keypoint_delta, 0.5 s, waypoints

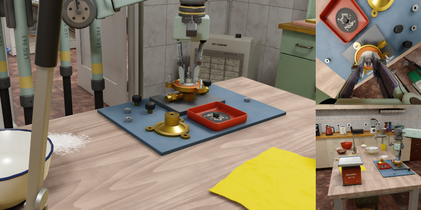R 84 285 952, 0 100 0, -100 0 8, 20. Camera 371, 1 36 93, 100 -2 0

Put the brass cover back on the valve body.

R500499500511500499490500501
